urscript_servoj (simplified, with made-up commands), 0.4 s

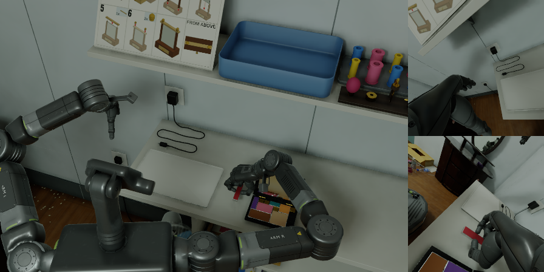R joints 99 86 -91 104 124 -64 -60, 427 -358 44, 3 8 -100, 36 93 8, 6, tips 18 32 107, 18 61 108, 6 45 63, -10 43 56, -22 42 51. L joints 128 23 -74 93 82 -103 68, 502 48 323, 0 0 -100, -100 0 0, 96, tips 15 12 123, 21 -106 124, 4 -106 125, -13 -107 122, -28 -104 102. Torso joints 173. Camera -554 -212 1255, 73 -2 -69, -3 -100 -1
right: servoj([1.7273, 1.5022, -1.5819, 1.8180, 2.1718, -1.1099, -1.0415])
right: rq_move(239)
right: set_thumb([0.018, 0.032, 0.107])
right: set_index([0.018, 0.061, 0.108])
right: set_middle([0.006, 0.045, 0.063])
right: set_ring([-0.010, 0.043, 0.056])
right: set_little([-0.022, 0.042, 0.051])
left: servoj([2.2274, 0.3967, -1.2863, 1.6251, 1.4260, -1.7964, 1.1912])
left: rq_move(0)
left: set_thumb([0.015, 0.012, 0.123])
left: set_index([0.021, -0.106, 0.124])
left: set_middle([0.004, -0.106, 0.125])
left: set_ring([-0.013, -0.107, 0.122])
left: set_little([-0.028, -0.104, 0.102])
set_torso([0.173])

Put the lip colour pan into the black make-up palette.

right: servoj([1.6823, 1.7065, -1.5649, 1.7093, 2.3075, -1.2784, -1.3281])
right: rq_move(255)
right: set_thumb([0.018, 0.037, 0.104])
right: set_index([0.019, 0.055, 0.105])
right: set_middle([0.006, 0.045, 0.062])
right: set_little([-0.021, 0.042, 0.051])
left: servoj([2.2269, 0.3971, -1.2867, 1.6242, 1.4252, -1.7956, 1.1899])
